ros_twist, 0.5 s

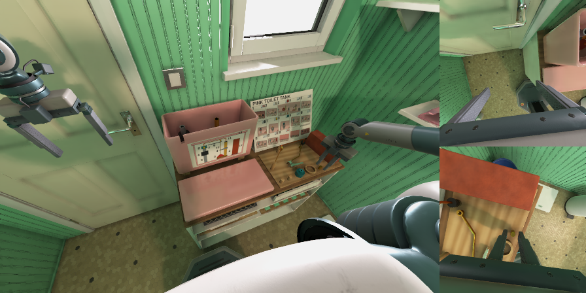R 362 -695 822, 0 0 -100, -98 -18 0, 30. L 554 262 1135, 0 0 -100, 0 -100 0, 128. Base. Head -20 48. Camera 128 -29 1470, 63 -23 -75, -34 -94 0

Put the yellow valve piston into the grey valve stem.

right_twist: {linear: {x: -0.001, y: 0.000, z: -0.007}, angular: {x: 0.02, y: 0.00, z: 0.00}}
right_gripper: {position: 0.000}
left_twist: {linear: {x: 0.000, y: 0.000, z: 0.000}, angular: {x: 0.00, y: 0.00, z: 0.00}}
left_gripper: {position: 0.128}
cmd_vel: {linear: {x: 0.000, y: 0.000}, angular: {z: 0.000}}
head: {pan: 0.00, tilt: 0.00}
